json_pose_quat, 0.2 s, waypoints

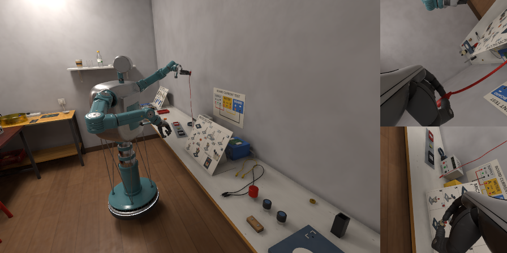R 476 -229 204, 32 -10 -94, 30 96 0, 8, tips 17 30 107, 18 63 108, 6 44 74. L 571 187 570, 98 1 -22, -1 100 0, 1, tips 17 -35 106, 19 -56 108, 6 -45 63. Base. Camera 847 -1283 698, -19 91 -36, 98 19 -4
{"right": {"position": [0.476, -0.229, 0.204], "rotation": [0.170, 0.148, 0.974, -0.025], "gripper": 0.008, "thumb": [0.017, 0.030, 0.107], "index": [0.018, 0.063, 0.108], "middle": [0.006, 0.044, 0.074]}, "left": {"position": [0.571, 0.187, 0.570], "rotation": [0.625, -0.003, 0.781, 0.001], "gripper": 0.001, "thumb": [0.017, -0.035, 0.106], "index": [0.019, -0.056, 0.108], "middle": [0.006, -0.045, 0.063]}, "base": [0.000, 0.000, 0.000]}

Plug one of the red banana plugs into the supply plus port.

{"right": {"thumb": [0.017, 0.030, 0.106], "index": [0.018, 0.064, 0.108]}, "left": {"position": [0.581, 0.188, 0.546], "rotation": [0.639, -0.005, 0.769, 0.002], "gripper": 0.000, "thumb": [0.018, -0.042, 0.103], "index": [0.021, -0.048, 0.103]}}
